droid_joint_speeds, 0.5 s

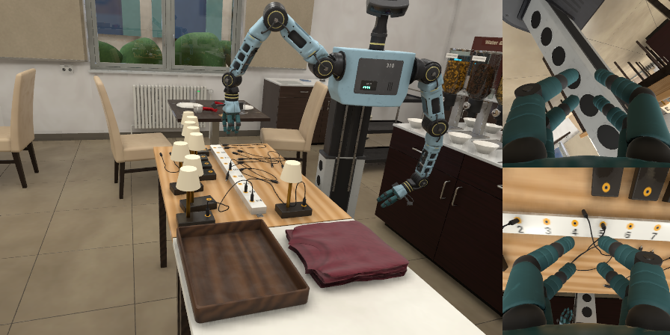R joints -9 134 -99 110 31 30 -138, 3 -592 1044, 0 2 -100, -97 -23 0, 26, tips 18 -21 131, 19 21 131, -19 21 131, -19 -21 131. L joints -5 33 -98 33 7 50 -146, -26 223 668, -10 -77 -63, 66 -53 53, 17, tips 19 17 131, 19 -17 131, -19 -16 131, -19 17 131. Torso joints 861. Base. Camera 1550 -751 1465, -92 16 -36, 14 99 7

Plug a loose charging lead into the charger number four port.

[0.31, -0.73, -0.10, -0.50, 0.25, -0.35, -0.12, 0.77, 0.000, 0.000, 0.000, 0.000, 0.000, 0.000, 0.000, 0.000, 0.000, 0.000, 0.000, 0.000, 0.00, -0.01, 0.00, -0.01, 0.00, 0.01, 0.00, 0.84, 0.000, 0.000, 0.000, 0.000, 0.000, 0.000, 0.000, 0.000, 0.000, 0.000, 0.000, 0.000, 0.001, 0.000, 0.000, 0.000]
